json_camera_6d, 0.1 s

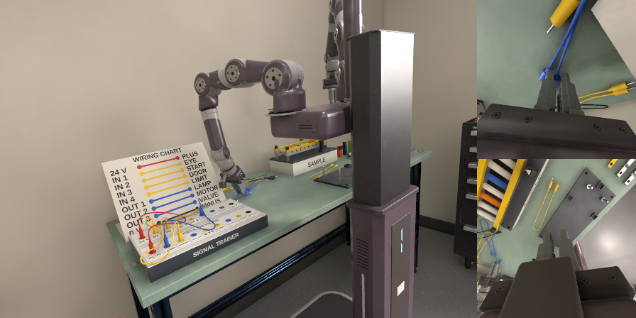R 494 -294 1322, 12 97 22, 98 -7 -19, 13. L 10 142 1158, 37 73 57, -82 -3 58, 10. Base. Camera 1240, -12 -97 -22
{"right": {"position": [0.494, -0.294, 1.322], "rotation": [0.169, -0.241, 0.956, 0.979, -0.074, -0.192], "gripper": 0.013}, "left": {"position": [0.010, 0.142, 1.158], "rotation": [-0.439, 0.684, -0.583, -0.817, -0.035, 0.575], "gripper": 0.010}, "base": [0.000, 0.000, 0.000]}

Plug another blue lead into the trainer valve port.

{"right": {"position": [0.495, -0.294, 1.322], "rotation": [0.169, -0.241, 0.956, 0.979, -0.072, -0.192], "gripper": 0.013}, "left": {"position": [0.004, 0.105, 1.149], "rotation": [-0.433, 0.684, -0.587, -0.822, -0.032, 0.569], "gripper": 0.000}, "base": [0.000, 0.000, 0.000]}
